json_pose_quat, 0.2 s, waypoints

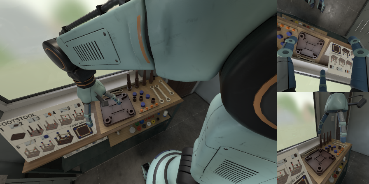R 312 282 381, 0 0 -100, 0 100 0, 142, tips 0 -82 147, 71 41 147, -71 41 147. Base. Camera 43 187 743, 63 -19 -75, -29 -96 0
{"arm": {"position": [0.312, 0.282, 0.381], "rotation": [0.001, 0.000, 1.000, 0.001], "gripper": 0.142, "thumb": [0.000, -0.082, 0.147], "index": [0.071, 0.041, 0.147], "middle": [-0.071, 0.041, 0.147]}, "base": [0.000, 0.000, 0.000]}

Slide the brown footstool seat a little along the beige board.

{"arm": {"position": [0.314, 0.283, 0.381]}, "base": [0.005, -0.004, 0.007]}
